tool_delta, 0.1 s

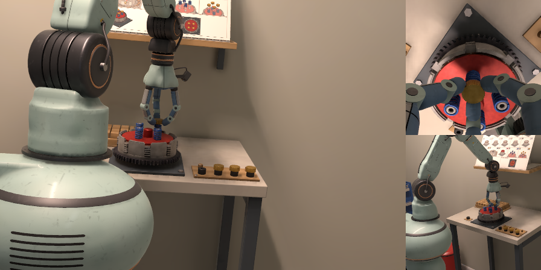R -91 315 1427, 0 100 1, 24 1 -97, 20, tips 0 -19 145, 17 8 146, -15 8 145. Base. Camera 431, 2 24 97, 100 -9 0

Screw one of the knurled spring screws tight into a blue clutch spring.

R500500501500501542486t500508497i487495494m509492495 B500500500
